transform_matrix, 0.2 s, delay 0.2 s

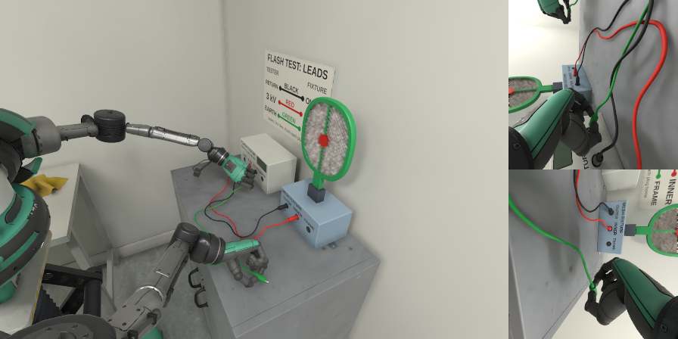R 534 -240 951, 36 -64 -68, 87 49 0, 2, tips 18 34 106, 18 59 108, 7 44 65, -10 41 58, -22 41 52. L 692 136 943, 73 0 -69, -1 100 0, 3, tips 17 -33 107, 18 -58 108, 7 -46 62, -10 -44 56, -22 -42 51. Base. Camera 349 -562 1507, 38 75 -54, 89 -45 0
right matrix: -0.331 0.874 0.355 0.534 0.592 0.486 -0.643 -0.240 -0.734 -0.002 -0.679 0.951; gripper: 0.002; thumb: 0.018 0.034 0.106; index: 0.018 0.059 0.108; middle: 0.007 0.044 0.065; ring: -0.010 0.041 0.058; little: -0.022 0.041 0.052
left matrix: -0.688 -0.009 0.726 0.692 -0.009 1.000 0.003 0.136 -0.726 -0.005 -0.688 0.943; gripper: 0.003; thumb: 0.017 -0.033 0.107; index: 0.018 -0.058 0.108; middle: 0.007 -0.046 0.062; ring: -0.010 -0.044 0.056; little: -0.022 -0.042 0.051
base: 0.000 0.000 0.000

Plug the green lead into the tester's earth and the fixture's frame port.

right matrix: -0.495 0.687 0.532 0.573 0.468 0.727 -0.503 -0.218 -0.732 -0.001 -0.681 0.953; gripper: 0.000; thumb: 0.020 0.056 0.091; index: 0.023 0.037 0.092; middle: 0.007 0.045 0.063; ring: -0.010 0.043 0.056; little: -0.021 0.041 0.051
left matrix: -0.688 -0.009 0.726 0.692 -0.009 1.000 0.003 0.136 -0.726 -0.004 -0.688 0.943; gripper: 0.000; thumb: 0.018 -0.044 0.101; index: 0.020 -0.046 0.101
